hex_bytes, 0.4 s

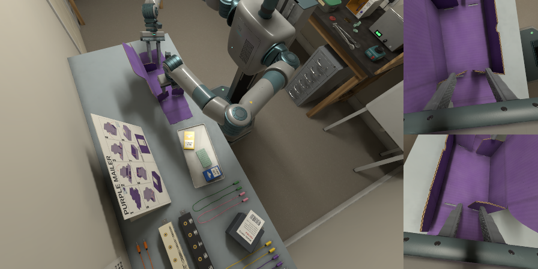R -180 916 827, 8 77 -63, -88 -25 -41, 40. L -73 876 620, -9 97 24, 90 -2 43, 70. Base. Camera 960, 10 92 38, 99 -11 0

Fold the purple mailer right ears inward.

94F96599D6826C76FFAF47F78048067FA80080A6FA800800800
